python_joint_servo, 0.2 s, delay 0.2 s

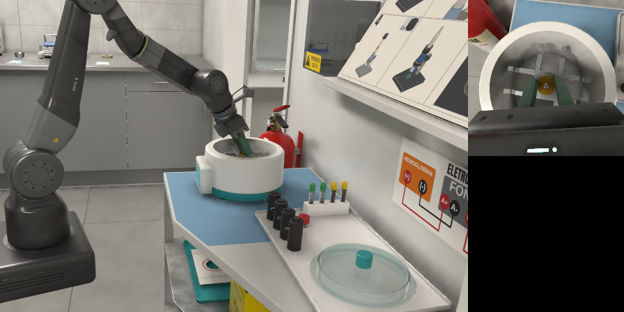R joints -6 28 93 -9 29 -165, 623 -23 119, 51 -3 -86, -4 -100 0, 31. Torso joints 407. Base. Camera -16 -1128 532, 45 83 -32, 88 -46 5
arm.servo_j([-0.104, 0.484, 1.631, -0.164, 0.499, -2.874])
arm.gripper.move(0.031)
torso.move(0.407)
base.move(0.000, 0.000, 0.000)

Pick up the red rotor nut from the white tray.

arm.servo_j([-0.105, 0.474, 1.623, -0.159, 0.517, -2.879])
arm.gripper.move(0.042)
